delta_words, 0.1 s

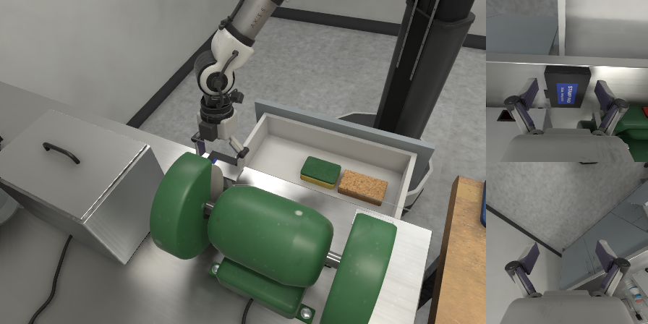R -144 343 1096, 0 100 0, 30 0 -95, 96. L -116 588 480, -9 98 -18, 89 0 -46, 96. Camera 1521, -8 78 62, 99 11 0

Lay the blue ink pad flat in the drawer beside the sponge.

R right 0 tipaway 0 L left 2 down 10 near 6 tipaway 0 open 1
